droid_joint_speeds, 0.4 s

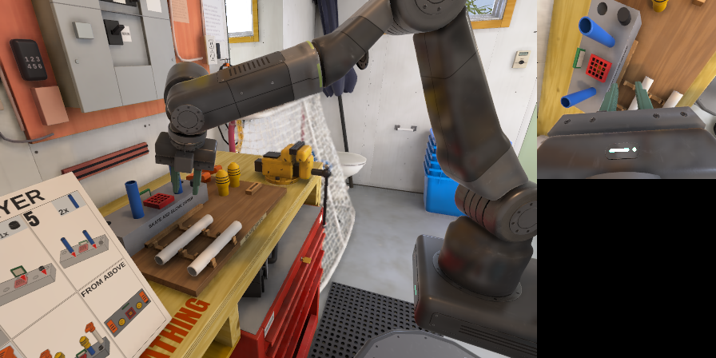R joints -30 43 64 -19 63 98, 642 208 124, 33 -16 -93, -84 -50 -21, 30. Torso joints 352. Base. Camera 244 637 376, 39 -83 -39, -91 -41 -3

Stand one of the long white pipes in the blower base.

[0.12, -0.16, 0.08, 0.75, -0.03, -0.16, 0.73, 0.000, 0.000, 0.000, 0.000]
